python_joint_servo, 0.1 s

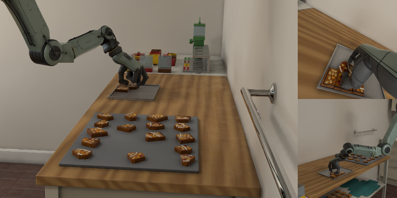R joints -47 22 79 -33 -84 74, 571 376 18, 4 12 -99, 89 -45 -1, 24, tips 22 26 130, 23 84 131, 8 54 76, -13 52 67. Torso joints 685. Base. Camera 331 -1643 513, 15 95 -26, 99 -15 1
arm.servo_j([-0.816, 0.383, 1.382, -0.569, -1.463, 1.297])
arm.gripper.move(0.024)
arm.move_thumb(0.022, 0.026, 0.130)
arm.move_index(0.023, 0.084, 0.131)
arm.move_middle(0.008, 0.054, 0.076)
arm.move_ring(-0.013, 0.052, 0.067)
torso.move(0.685)
base.move(0.000, 0.000, 0.000)

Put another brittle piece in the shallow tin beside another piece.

arm.servo_j([-0.817, 0.384, 1.382, -0.570, -1.463, 1.297])
arm.gripper.move(0.023)
arm.move_thumb(0.022, 0.025, 0.130)
arm.move_index(0.023, 0.086, 0.131)
arm.move_middle(0.008, 0.053, 0.076)
